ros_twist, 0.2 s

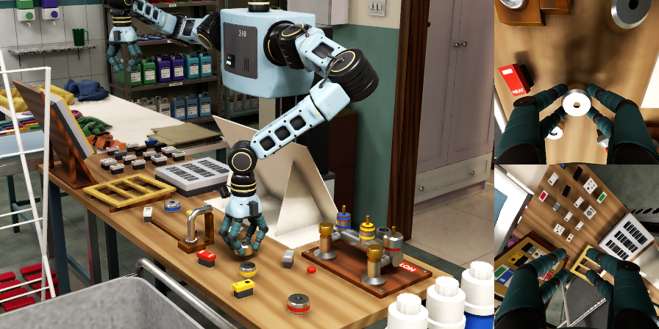R 321 -400 355, 0 0 -100, -71 71 0, 27, tips 19 -22 131, 19 22 131, -19 22 131, -19 -22 131. L 329 388 36, 1 0 -100, -99 -11 -1, 25, tips 19 20 130, 19 -20 131, -19 -20 131, -19 21 131. Base. Camera 1011 1592 684, -47 -83 -31, -87 50 -1

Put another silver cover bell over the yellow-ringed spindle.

right_twist: {linear: {x: 0.000, y: 0.000, z: 0.000}, angular: {x: 0.00, y: 0.00, z: 0.00}}
right_gripper: {position: 0.027}
right_thumb: {thumb_x: 0.000, thumb_y: 0.000, thumb_z: 0.000}
right_index: {index_x: 0.000, index_y: 0.000, index_z: 0.000}
right_middle: {middle_x: 0.000, middle_y: 0.000, middle_z: 0.000}
right_ring: {ring_x: 0.000, ring_y: 0.000, ring_z: 0.000}
left_twist: {linear: {x: 0.001, y: -0.004, z: 0.075}, angular: {x: 0.00, y: 0.00, z: 0.00}}
left_gripper: {position: 0.009}
left_thumb: {thumb_x: 0.000, thumb_y: 0.000, thumb_z: 0.000}
left_index: {index_x: 0.000, index_y: 0.000, index_z: 0.000}
left_middle: {middle_x: 0.000, middle_y: 0.000, middle_z: 0.000}
left_ring: {ring_x: 0.000, ring_y: 0.000, ring_z: 0.000}
cmd_vel: {linear: {x: 0.000, y: 0.000}, angular: {z: 0.00}}
